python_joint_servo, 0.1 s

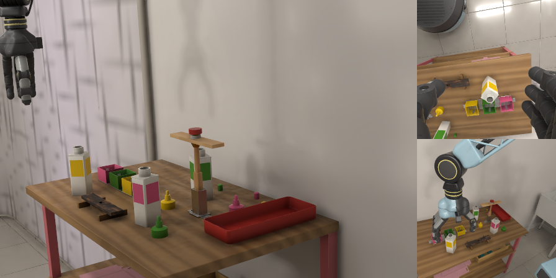R joints -42 25 16 106 -8 50 -24, 423 504 318, 0 0 -100, 7 100 0, 125, tips 0 -77 176, 30 72 178, 0 72 178, -30 72 178. Torso joints 582. Camera 165 -1229 516, 42 88 -21, 90 -44 -5
arm.servo_j([-0.728, 0.430, 0.274, 1.856, -0.146, 0.878, -0.427])
arm.gripper.move(0.125)
arm.move_thumb(0.000, -0.077, 0.176)
arm.move_index(0.030, 0.072, 0.178)
arm.move_middle(0.000, 0.072, 0.178)
arm.move_ring(-0.030, 0.072, 0.178)
torso.move(0.582)

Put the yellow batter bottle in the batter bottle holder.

arm.servo_j([-0.730, 0.461, 0.250, 1.843, -0.150, 0.852, -0.379])
arm.gripper.move(0.109)
arm.move_thumb(0.000, -0.070, 0.176)
arm.move_index(0.030, 0.061, 0.178)
arm.move_middle(0.000, 0.061, 0.178)
arm.move_ring(-0.030, 0.061, 0.178)
